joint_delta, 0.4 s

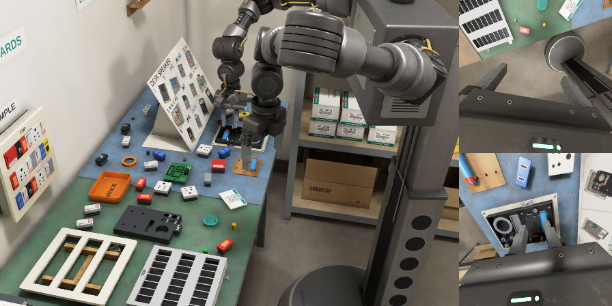R joints 83 38 -118 99 -58 -10 -108, 480 -296 84, 0 1 -100, 98 -21 0, 34. L joints 122 37 -123 135 -64 10 140, 400 254 326, 0 0 -100, -68 -74 0, 110. Torso joints 883. Base. Camera 488 1303 1045, 0 -83 -56, -100 -1 2

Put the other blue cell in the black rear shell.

R472408524589455429679500 L500499500499500500500500 B500500500
